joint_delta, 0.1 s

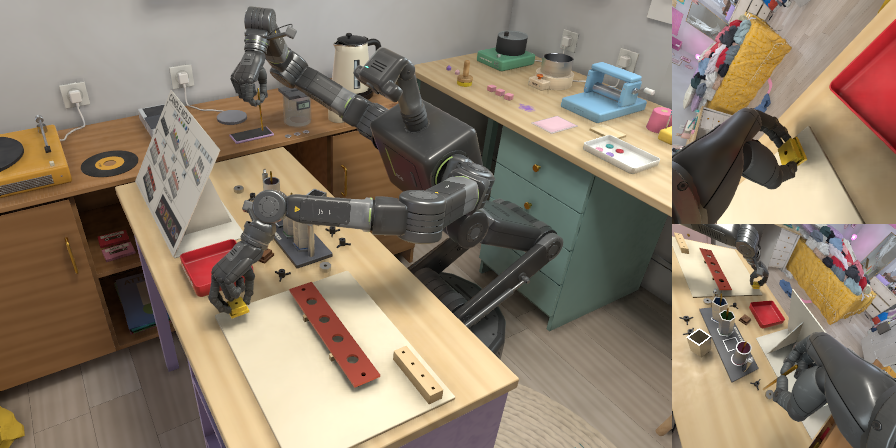R joints 146 54 -74 93 -66 94 -162, 494 -233 267, -8 11 -99, 82 58 0, 0, tips 19 36 106, 20 52 108, 6 44 67, -10 42 59, -21 41 54. L joints 130 32 -103 68 75 -68 35, 757 240 55, 1 22 -97, -100 2 0, 28, tips 15 -26 124, 24 -69 125, 6 -69 125, -10 -40 59, -21 -40 53. Torso joints 70. Base. Camera 1010 1127 878, -40 -72 -57, -88 48 0

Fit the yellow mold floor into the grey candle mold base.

R500500500500500500500501t499503499i500497498m500500500r500499500l501500501 L525497511533503463523485t502481494i499510498m499510497r500499499l500499499 B500500500
